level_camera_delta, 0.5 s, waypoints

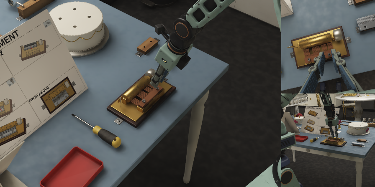R 67 985 989, -25 95 20, 62 0 78, 22. Base. Camera 1859, 1 73 68, 100 -1 0

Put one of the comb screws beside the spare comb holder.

R498526501500500500500 B500500500
